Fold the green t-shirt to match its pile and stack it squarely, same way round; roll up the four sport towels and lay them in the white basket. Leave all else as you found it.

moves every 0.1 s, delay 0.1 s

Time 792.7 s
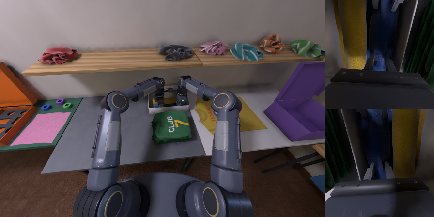C548 R526661397490599499491500600023e561583327 L495661394511599501510500401029e446585330 E500548

hold
hold
R500502499500500500490 L499501499500500500490
R500502499500500500490 L499501499500500500490
R501502499500499500492 L499501499500500501492
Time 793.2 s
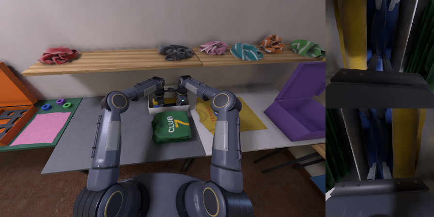C548 R526661397490599499491500600015e561583327 L495661394511599501510500401016e446585330 E500548

R501502499500499500492 L499500499500500501492
R501502499500500500492 L499501499500500500493
L499501499500500500493
R501502498500500499494 L499501499500500500493
R501502498500500499494
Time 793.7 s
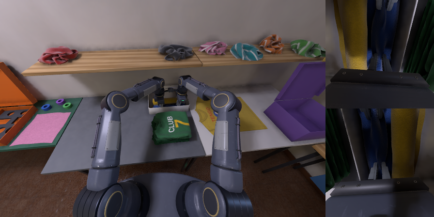C548 R526661398490599499491500600011e561584327 L495661394511599501510500401014e446585330 E500548

R501502498500500499495
R501502499500500500495
R501502499500500500495
hold
hold
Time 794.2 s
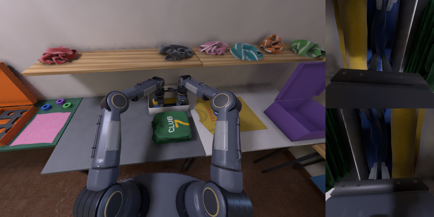C548 R526661398490599500491499600010e561583327 L495661394511599501510500401013e446585330 E500548

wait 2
R501499498503500500500 L499496500503500501500
R501494499506500500500 L499492501507500502500
R501488499510499501500 L499487501511500502500
R501485500513499501500 L499482501513500502500
R500482500515500501500 L499480500515501502500
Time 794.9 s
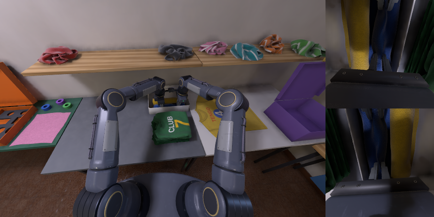C548 R526657398489599513490486599009e565576322 L495656395509599515510514401012e444577326 E500548

R500483501515500502500 L499482501516501502500
R500483501515499502500 L499484501515500501500e495480487
R500484501515500501500 L500484501515500501500e497482487
R500484501515500501500 L500484501515500502500
R500483500515500501500 L499483500515500502500
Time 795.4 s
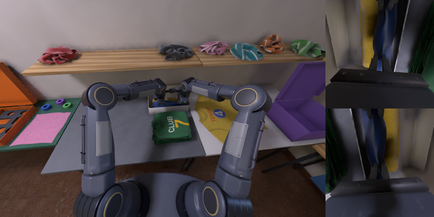C548 R526648399486591539491460591008e570564312 L495648396506591541509541409012e442565318 E500548

R500481499515500502500 L500481499515500502500
R500480498515500502500 L499480498515500502500
R500479496515500501500 L500480496515500502500
R500479494514500501500 L500480494514500501500
R500482492510500501500 L500481492510500501500
